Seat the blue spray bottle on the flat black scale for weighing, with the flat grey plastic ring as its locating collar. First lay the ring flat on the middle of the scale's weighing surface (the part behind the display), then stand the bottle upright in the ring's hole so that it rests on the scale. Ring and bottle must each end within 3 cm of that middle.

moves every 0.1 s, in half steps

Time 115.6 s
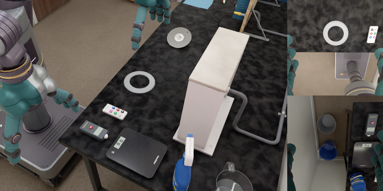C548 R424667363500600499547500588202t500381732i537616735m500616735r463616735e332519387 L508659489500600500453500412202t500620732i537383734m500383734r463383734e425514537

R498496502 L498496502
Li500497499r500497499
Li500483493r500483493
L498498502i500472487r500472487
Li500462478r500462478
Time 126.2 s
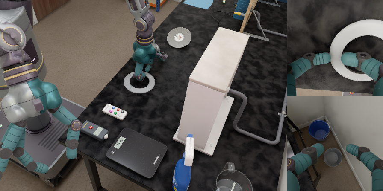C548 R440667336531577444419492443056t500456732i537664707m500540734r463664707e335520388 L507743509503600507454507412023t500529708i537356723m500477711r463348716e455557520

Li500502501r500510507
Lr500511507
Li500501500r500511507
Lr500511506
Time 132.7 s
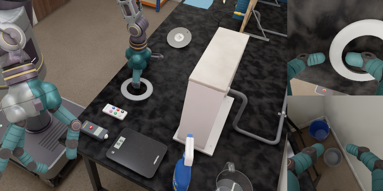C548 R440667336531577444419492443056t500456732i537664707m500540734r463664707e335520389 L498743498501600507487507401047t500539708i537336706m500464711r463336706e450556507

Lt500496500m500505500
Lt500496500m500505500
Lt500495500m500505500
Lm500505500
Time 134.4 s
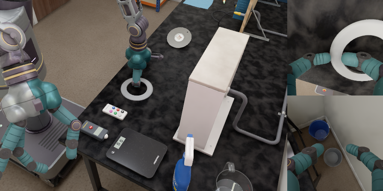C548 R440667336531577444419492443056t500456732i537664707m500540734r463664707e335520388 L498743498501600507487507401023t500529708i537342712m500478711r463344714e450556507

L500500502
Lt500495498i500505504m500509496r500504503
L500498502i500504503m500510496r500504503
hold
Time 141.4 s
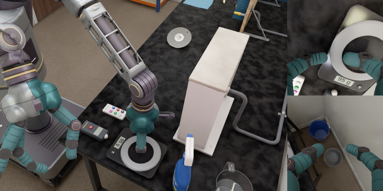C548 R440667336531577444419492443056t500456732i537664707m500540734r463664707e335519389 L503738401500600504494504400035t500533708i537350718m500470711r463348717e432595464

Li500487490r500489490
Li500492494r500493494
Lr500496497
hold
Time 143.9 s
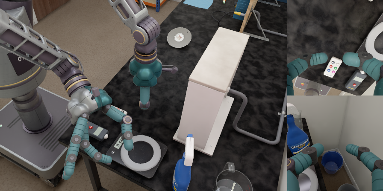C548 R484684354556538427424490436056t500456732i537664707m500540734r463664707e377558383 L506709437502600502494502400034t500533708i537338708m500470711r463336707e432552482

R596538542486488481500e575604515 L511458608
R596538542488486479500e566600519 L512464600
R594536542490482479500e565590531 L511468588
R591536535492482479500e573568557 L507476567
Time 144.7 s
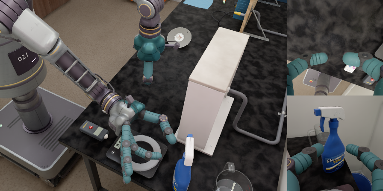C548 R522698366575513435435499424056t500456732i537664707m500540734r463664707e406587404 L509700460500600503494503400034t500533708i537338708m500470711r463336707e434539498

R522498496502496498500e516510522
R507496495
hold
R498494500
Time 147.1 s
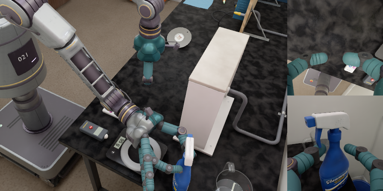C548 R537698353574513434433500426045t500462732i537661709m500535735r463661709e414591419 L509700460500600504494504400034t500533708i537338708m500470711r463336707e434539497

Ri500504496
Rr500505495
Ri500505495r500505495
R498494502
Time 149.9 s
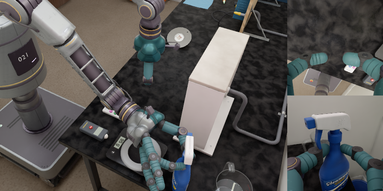C548 R537695353574514434433500426024t500472731i537636728m500524734r463638725e414588419 L509701460500600504494504400034t500533708i537338708m500470711r463336707e434539497

R484444515r500489506
R474450522r500490505e492462499
R459462532
R448470541
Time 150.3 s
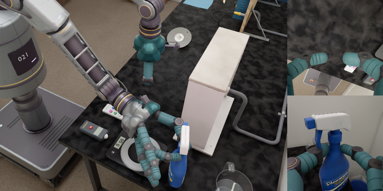C548 R532686357574514434433500425024t500472731i537635729m500524734r463626731e411576420 L509700460500600504494504400034t500533708i537338708m500470711r463336707e434539497

R439480552
R432486556498502500500e499478514
R430492557e501486512
R430492557e503490514
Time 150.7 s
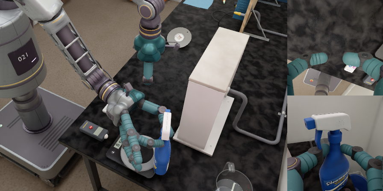C548 R518684369574515434434500425024t500472731i537635729m500524734r463625732e410568422 L509701460500600504494504400034t500533708i537338708m500470711r463336707e434540497

R432496558e506496519
R432502556e508504517
R441506548e511512515
R454510538e513520513
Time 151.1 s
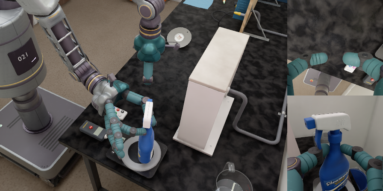C548 R504686381574515434434500425024t500472731i537635729m500524734r463625732e410565425 L509700460500600504494504400034t500533708i537338708m500470711r463336707e434539497

R467514525
R478514516
R487510509
R494506503
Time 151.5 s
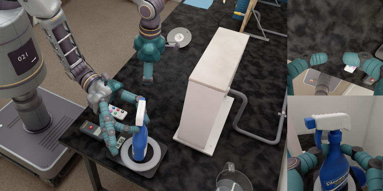C548 R499690385574514434433500426024t500472731i537635729m500524734r463625732e412569427 L509701460500600504494504400034t500533708i537338708m500470711r463336707e434539497

hold
R498496500
hold
hold
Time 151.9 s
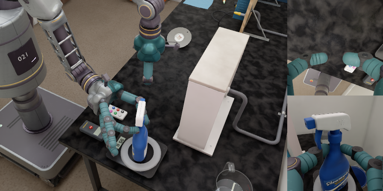C548 R499691385573514434433500426024t500472731i537635729m500524734r463625732e412570427 L509701460500600504494504400034t500533708i537338708m500470711r463336707e434539497

hold
R500496500
R502500500
R502504500
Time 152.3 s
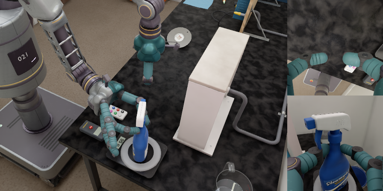C548 R500691384573514434433500426024t500472731i537635729m500524734r463625732e413570427 L509701460500600504494504400034t500533708i537338708m500470711r463336707e434539497

R500504502
R498504502
R498504502
R498504500
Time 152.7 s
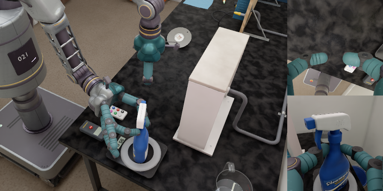C548 R500694385573514434433500426024t500472731i537635729m500524734r463625732e414573428 L509701460500600504494504400034t500533708i537338708m500470711r463336707e434539497

R498504500
R496506502
R498494500500500500500
R498494500
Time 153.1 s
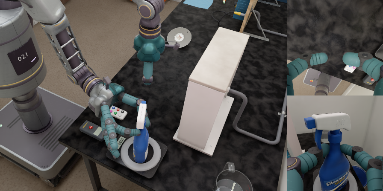C548 R500694384573514434433500426024t500472731i537635729m500524734r463625732e414573428 L509701460500600504494504400034t500533708i537338708m500470711r463336707e434539497

hold
R496494502
hold
hold
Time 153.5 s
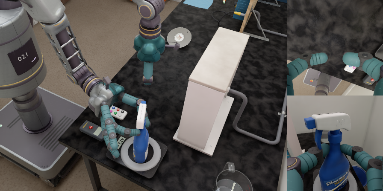C548 R500694384573514434433500426024t500472731i537635729m500524734r463625732e414573428 L509701460500600504494504400034t500533708i537338708m500470711r463336707e434539497

R498496502t500521492i500506496m500468486
Rt500508498i500502499m500487496
Rt500499500i500501500m500500501
Rt500499500m500501500
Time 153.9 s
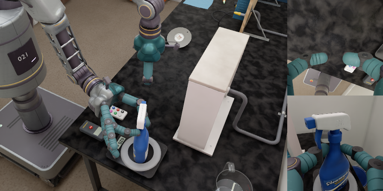C548 R500694385573514434433500426027t500470732i537635729m500526735r463625732e414573428 L509700460500600504494504400034t500533708i537338708m500470711r463336707e434539497

Rt500499499m500501499
Rt500498499i500499501m500502499
Rt500495500i500508495m500505500r500511495
Rt500494500i500518488m500506500r500522488
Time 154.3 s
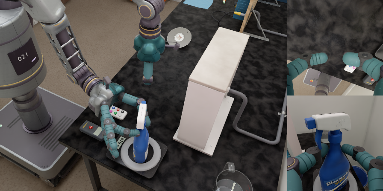C548 R500694385573514434433500426034t500467731i537638727m500529734r463630729e414573428 L509701460500600504494504400034t500533708i537338708m500470711r463336707e434539497

Rt500497500i500519486m500504500r500522487
Rt500499500i500511492r500521486
Rt500497500i500507495m500503500r500518487
R494498503t500492500i500508494m500508500r500514490
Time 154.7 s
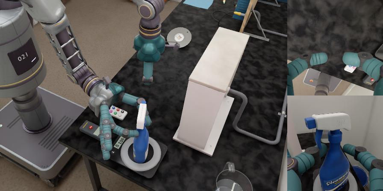C548 R500694385573514433433500426041t500464731i537652717m500533734r463657712e414573428 L509701460500600504494504400034t500533708i537338708m500470711r463336707e434539497

R489496509m500508500r500509493
R480496518i500508493r500504496
R471496525
R460494534e503500508
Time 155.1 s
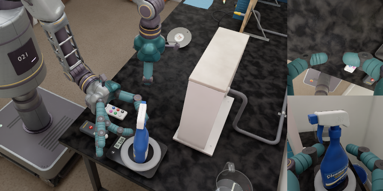C548 R495694389574514434433500426055t500457731i537658712m500540734r463663707e414572430 L509701460500600504494504400034t500533708i537338708m500470711r463336707e434539497

R456490540500500500500i500506494e503500510
R451488545i500506494e505498515
R449486547i500506494e505500515
R451484543
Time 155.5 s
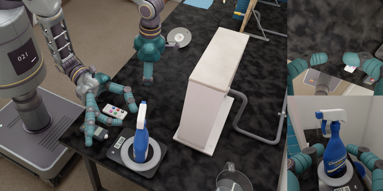C548 R486692398574515434434500425055t500457731i537658712m500541734r463664707e414570432 L509700460500600504494504400034t500533708i537338708m500470711r463336707e434539497

R458484536i500506494e510500539
R469486527e512498545
R480490518e510502539
R489494507
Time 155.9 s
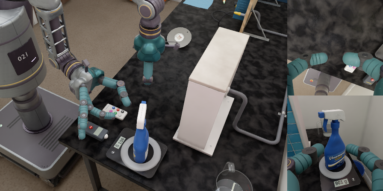C548 R479690404574515434434500425055t500457731i537658712m500541734r463664707e415568440 L509700460500600504494504400034t500533708i537338708m500470711r463336707e434540497

R496496502498502500500i500507494
hold
hold
hold
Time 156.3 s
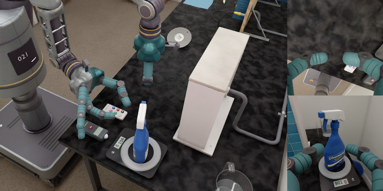C548 R478690404574514434433500426055t500457731i537664707m500541734r463664707e416568441 L509701460500600504494504400034t500533708i537338708m500470711r463336707e434540497

hold
hold
hold
hold
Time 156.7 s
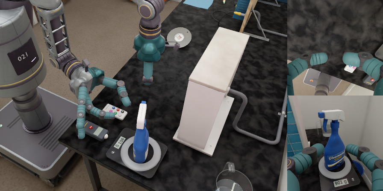C548 R478690404573514434433500426055t500457731i537664707m500541734r463664707e416568441 L509700460500600504494504400034t500533708i537338708m500470711r463336707e434539497

hold
hold
hold
hold
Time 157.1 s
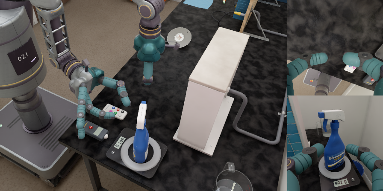C548 R478690404573514434433500426055t500457731i537664707m500541734r463664707e416568441 L509700460500600504494504400034t500533708i537338708m500470711r463336707e434539497

done
